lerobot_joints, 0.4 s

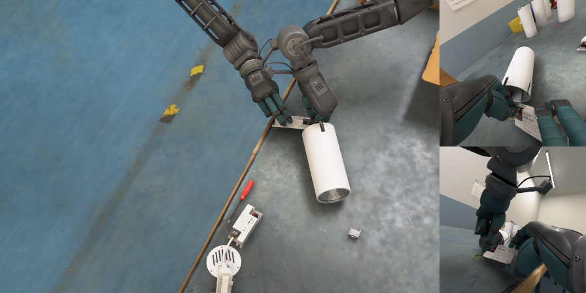R joints 39 5 -97 63 -84 -35 157, 471 211 32, 35 70 -63, 66 29 69, 34, tips 15 22 124, 23 71 125, 6 71 125, -10 43 56. L joints 22 43 -57 105 6 -97 119, 457 282 32, 8 0 -100, -40 -91 -3, 0, tips 8 -45 123, 17 -48 125, 6 -45 63, -10 -43 56. Torso joints 408. Base. Camera 1242 498 1352, -42 -27 -87, -42 90 -8
{"right_j1.pos": 38.6, "right_j2.pos": 4.9, "right_j3.pos": -96.9, "right_j4.pos": 63.0, "right_j5.pos": -84.5, "right_j6.pos": -34.7, "right_j7.pos": 157.4, "right_grip.pos": 36, "right_thumb_x.pos": 14.7, "right_thumb_y.pos": 21.8, "right_thumb_z.pos": 124.2, "right_index_x.pos": 23.0, "right_index_y.pos": 71.2, "right_index_z.pos": 125.2, "right_middle_x.pos": 6.2, "right_middle_y.pos": 70.7, "right_middle_z.pos": 124.6, "right_ring_x.pos": -10.0, "right_ring_y.pos": 43.4, "right_ring_z.pos": 55.6, "left_j1.pos": 22.5, "left_j2.pos": 42.8, "left_j3.pos": -57.0, "left_j4.pos": 105.0, "left_j5.pos": 6.0, "left_j6.pos": -97.4, "left_j7.pos": 118.6, "left_grip.pos": 0, "left_thumb_x.pos": 8.2, "left_thumb_y.pos": -45.0, "left_thumb_z.pos": 123.0, "left_index_x.pos": 17.4, "left_index_y.pos": -47.8, "left_index_z.pos": 124.5, "left_middle_x.pos": 6.4, "left_middle_y.pos": -44.8, "left_middle_z.pos": 63.1, "left_ring_x.pos": -10.1, "left_ring_y.pos": -42.7, "left_ring_z.pos": 56.1, "t1.pos": 408.1, "forward.pos": 0.0, "left.pos": 0.0, "turn_left.pos": 0.0}

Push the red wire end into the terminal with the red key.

{"right_j1.pos": 38.6, "right_j2.pos": 4.8, "right_j3.pos": -96.9, "right_j4.pos": 63.0, "right_j5.pos": -84.5, "right_j6.pos": -34.7, "right_j7.pos": 157.3, "right_grip.pos": 20, "right_thumb_x.pos": 17.6, "right_thumb_y.pos": 52.8, "right_thumb_z.pos": 114.2, "right_index_x.pos": 21.6, "right_index_y.pos": 55.7, "right_index_z.pos": 121.3, "right_middle_x.pos": 5.3, "right_middle_y.pos": 57.4, "right_middle_z.pos": 119.8, "right_ring_x.pos": -9.9, "right_ring_y.pos": 42.8, "right_ring_z.pos": 55.8, "left_j1.pos": 22.4, "left_j2.pos": 42.9, "left_j3.pos": -57.0, "left_j4.pos": 105.1, "left_j5.pos": 6.1, "left_j6.pos": -97.3, "left_j7.pos": 118.6, "left_grip.pos": 0, "left_thumb_x.pos": 15.4, "left_thumb_y.pos": -48.3, "left_thumb_z.pos": 122.6, "left_index_x.pos": 18.4, "left_index_y.pos": -43.9, "left_index_z.pos": 122.6, "left_middle_x.pos": 6.4, "left_middle_y.pos": -43.5, "left_middle_z.pos": 67.5, "left_ring_x.pos": -10.1, "left_ring_y.pos": -41.4, "left_ring_z.pos": 59.7, "t1.pos": 408.1, "forward.pos": 0.0, "left.pos": -0.1, "turn_left.pos": 0.0}
